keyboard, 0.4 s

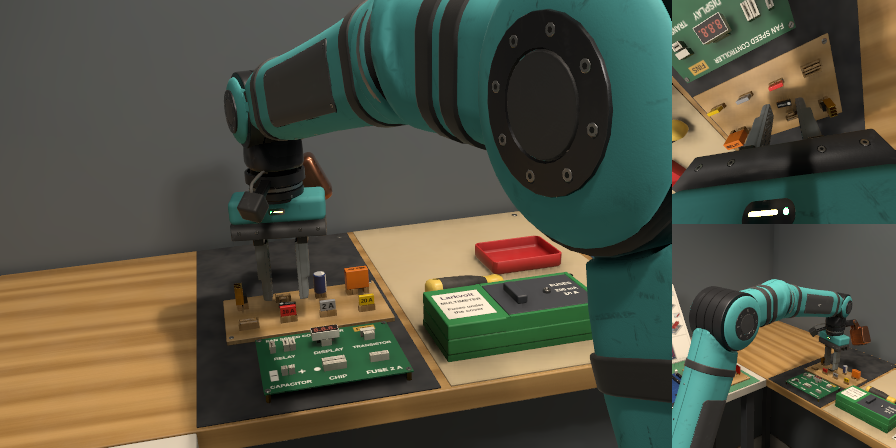R -84 355 779, 0 100 -1, -100 0 -2, 33. Camera 391, -2 33 94, 100 6 0

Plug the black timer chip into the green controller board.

> f11
